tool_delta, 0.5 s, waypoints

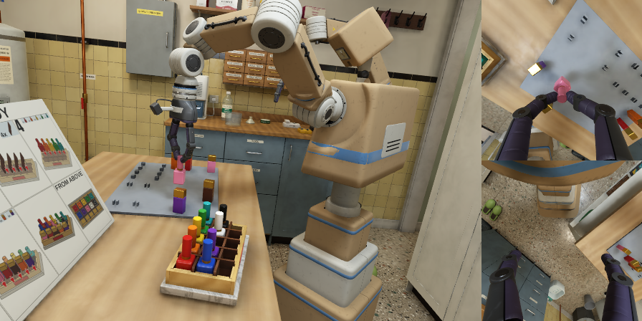R 190 83 1222, 0 100 0, -68 0 -73, 126, tips 0 -74 146, 0 74 147. L -134 229 787, -1 100 0, -70 -1 72, 10, tips 0 14 145, 0 -12 146. Base. Camera 1223, 3 27 96, 99 -10 0

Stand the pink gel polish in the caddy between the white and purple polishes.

R501500500500500500500 L539397451501500505490t500486493i500521490 B500500500
